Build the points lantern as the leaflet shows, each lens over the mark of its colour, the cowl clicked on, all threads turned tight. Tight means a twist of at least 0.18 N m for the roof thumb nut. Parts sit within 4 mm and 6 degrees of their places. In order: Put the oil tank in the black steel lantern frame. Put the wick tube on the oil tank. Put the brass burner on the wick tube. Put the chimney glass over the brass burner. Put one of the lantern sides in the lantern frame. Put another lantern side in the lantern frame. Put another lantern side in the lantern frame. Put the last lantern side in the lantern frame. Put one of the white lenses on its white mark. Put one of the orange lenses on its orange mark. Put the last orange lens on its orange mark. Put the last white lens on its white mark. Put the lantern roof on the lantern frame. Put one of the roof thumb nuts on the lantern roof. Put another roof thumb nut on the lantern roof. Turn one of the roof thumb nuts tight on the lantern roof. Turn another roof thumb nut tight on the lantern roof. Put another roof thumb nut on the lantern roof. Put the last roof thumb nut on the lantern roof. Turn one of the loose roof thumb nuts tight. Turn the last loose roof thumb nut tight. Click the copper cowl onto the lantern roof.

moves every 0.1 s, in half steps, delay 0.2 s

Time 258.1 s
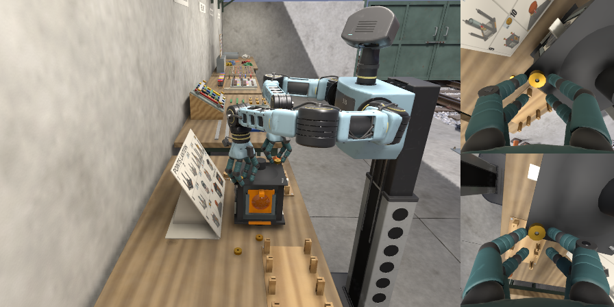C523 R542621521497600508407500463029t518477631i519523631m481522631r481478631e547563593 L510621478506600495568500574030t519523631i519477631m481478631r481522631e551556419

R490500484499358501500 L507500521500360500500
R496500487499400501500 L504500516500402500500
L503500509500448500500
R501500499
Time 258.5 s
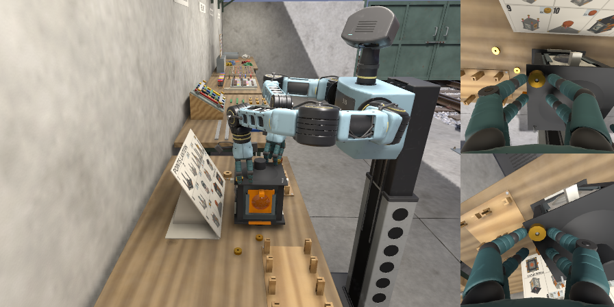C523 R540621518492600502466500406029t518477631i519523631m481522631r481478631e547563593 L511621481508600501491500600030t519523631i519477631m481478631r481522631e551555419

hold
hold
Rm500499500 Lt500498500i500502500m500502500r500498500
R503498500503504500500t500504500i500496500m500495500r500504500 L503496500499504499500t500495500i500505500m500506500r500495500
R504496502503506500500 L501496499499506499500t500495500i500505500r500495500
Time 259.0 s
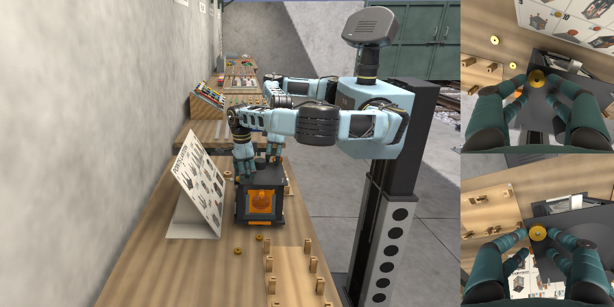C523 R540621518492600501480499402029t518477631i519523631m481522631r481478631e547563594 L511621482508600502477500597029t519523631i519477631m481478631r481522631e551555419

R504496502503508500500t500504500i500496500m500495500r500504500 L501496499499508499500t500494500i500505500m500505500r500495500
R504498502500516500500t500504500i500496500m500496500r500504500 L501498499500516500500t500496498i500506498m500505498r500495498
R506500506500550500500t500499500i500499500m500499500r500500501 L502498493500548500500t500491496i500514494m500512495r500488495
R508500511500590500500t500505498i500491497m500492497r500507497e500492500 L502498487500588500500t500486494i500523490m500519491r500481491
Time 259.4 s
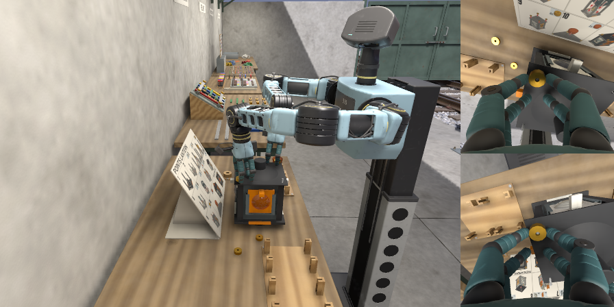C523 R540621518492600503476501403023t518481631i519520631m481517631r481482631e547563593 L511621482509600501480500598023t519519632i519480632m481484631r481517631e551555419

R512500516500624500500t500510496i500483494m500484493r500515494e500494500 L499498482500624500500i500523490m500517492r500483492e500502500
R517498517500642500500t500515494i500478490m500479490r500520490 L496498482501642501500t499485494i500523490m500512494e499502501
R521498513500650500500t500514495i500479491m500485493r500515493 L490496481501650501500m500510495e499502501
R524498510500654500500t500514495i500478491m500489495r500511495 L488498484500652500500e499502501
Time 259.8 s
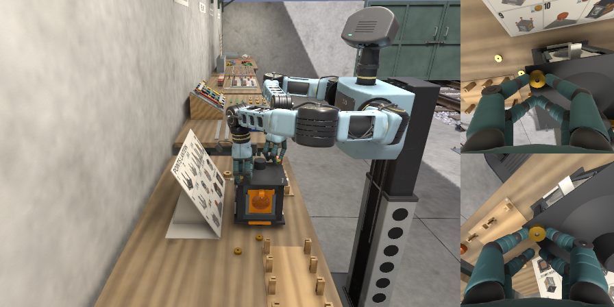C523 R541621520494600506432501426019t518482630i519518631m481507627r481491628e547562593 L511621479508600497529500596019t519518630i519482631m481495627r481506626e551556419

R524498505500654500500 L485496487500654500500e499504501
R525498501500654500500 L483496491500654500500e499504501
R524498496500654500500 L480498497500654500500e499504501
R523498492500654500500 L479498501500654500500e499504501
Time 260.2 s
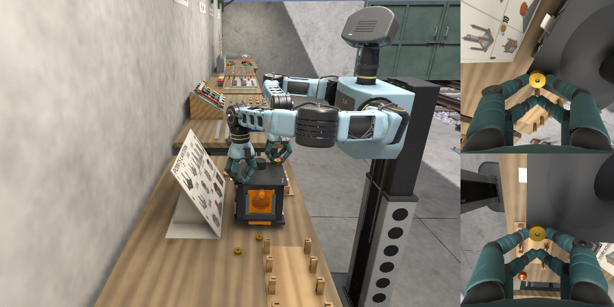C523 R544621521501600508400500505019t518483630i519518631m481505627r481493627e547562593 L508621476503600492592500539019t518518630i519483631m481495627r481506626e551556419

R520498486500654500500 L481498507500654500500e499504501
R517498483500654500500 L483498511501654501500e499504501
R512498480500654500500 L484498515500654500500e499506501
R508498479500654500500 L487496518500654500500e499506501
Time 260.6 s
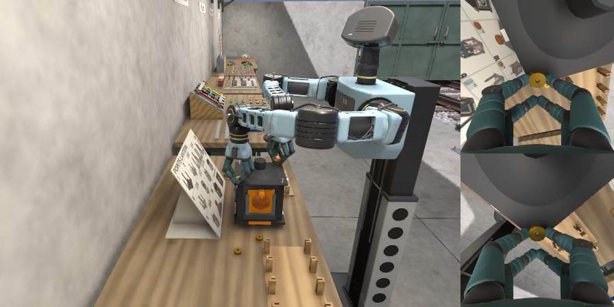C523 R548621519507600505440500580019t518483630i519518631m481504627r481493627e547563593 L504621477496600492589500454019t518518630i519483631m481495627r481506626e551557419

R502498479500654500500 L492496521500652500500e497508503
R498500480500654500500 L497498523500652500500e500510497
R493500481499654501500 L502498523501654501500e500512497
R489498483499654501500 L508498523500654500500e499508501
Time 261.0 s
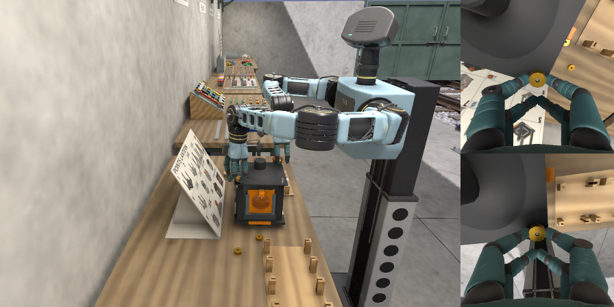C523 R549621516508600498523500597019t518483630i519518631m481504627r481493627e547563593 L502621480492600498522500402019t518518630i519483631m481495627r481506626e551557419

R485498487499654501500 L512498521500654500500e499508501
R483498491500654500500 L515496519500654500500e497510503
R480498497500654500500 L518498516500654500500e497510503
R480500500500654500500 L522498512500654500500e497510503
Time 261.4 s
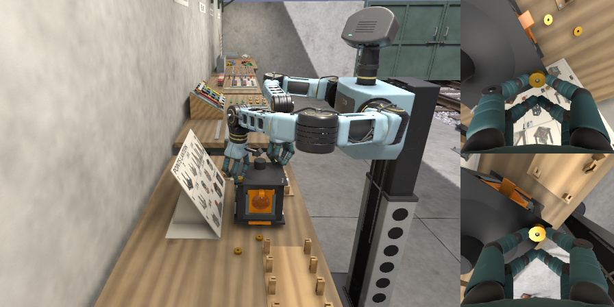C523 R546621513503600492590501544019t518483630i519518631m481504627r481493627e547562593 L503621483493600505439500421019t518517630i519483631m481495627r481506626e551559418

R480498505500654500500 L524498508500654500500e499508501
R481498510500654500500 L525498503500654500500e499508501
R484498515499656501500 L524498496501654499500e499510501
R488500517499648501500 L521498493500646500500e499508501
